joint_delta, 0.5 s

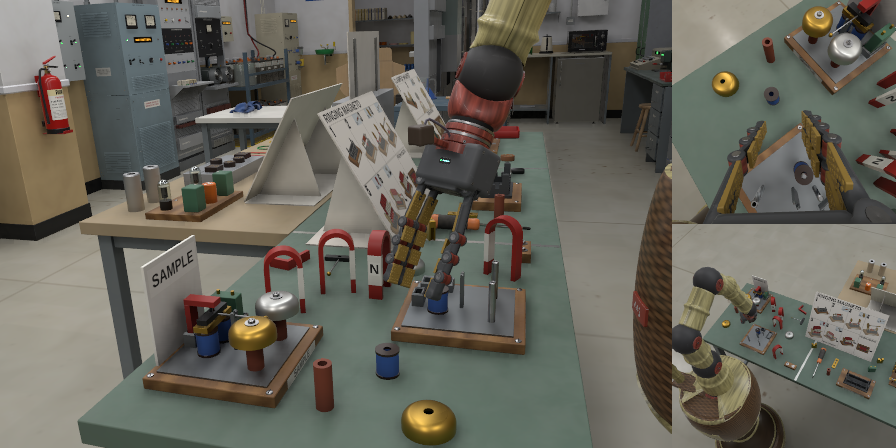R joints 1 -4 60 104 85 22 48, 496 94 99, 31 36 -88, 76 -65 0, 52. Torso joints 319. Base. Camera 445 798 400, 21 -93 -31, -98 -20 -5

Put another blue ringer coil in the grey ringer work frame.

R484475703376836685194500 T501 B500500500
